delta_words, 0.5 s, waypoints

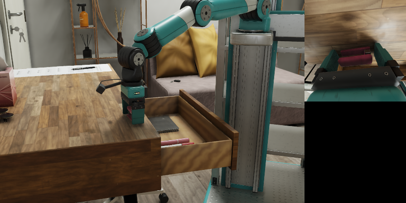R -67 374 1048, -1 100 0, -35 0 94, 94. Camera 1150, 0 30 95, 100 1 0

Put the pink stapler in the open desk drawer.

R right 0 tipaway 0 close 30
